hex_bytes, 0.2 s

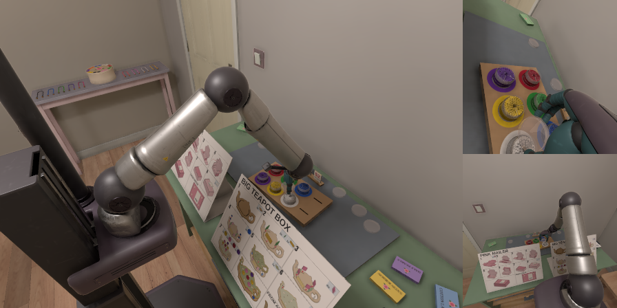R 178 716 679, 0 100 0, 14 0 99, 48, tips 15 15 124, 24 78 125, 6 77 125, -10 42 56, -22 42 51. Base. Camera 816, -4 62 78, 100 7 0

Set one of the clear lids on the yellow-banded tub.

918907868800800800A8C800800800800800800800800800800800800800800800800800800
